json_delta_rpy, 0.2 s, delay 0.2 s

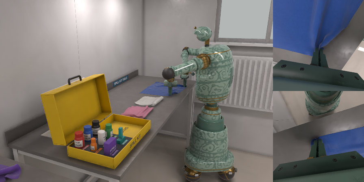R 291 -125 15, 1 0 -100, 5 100 0, 3. L 338 202 18, 0 1 -100, -100 -9 0, 3. Base. Camera -260 2138 667, 41 -86 -30, -90 -43 -1

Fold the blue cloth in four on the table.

{"right": {"position": {"x": 0.1, "y": -2.1, "z": -0.5}, "rotation": {"roll": 0.0, "pitch": 0.0, "yaw": 0.6}, "grip": 0.12}, "left": {"position": {"x": -2.3, "y": 0.4, "z": 0.5}, "rotation": {"roll": 0.3, "pitch": -0.2, "yaw": 0.0}, "grip": 0.11}}
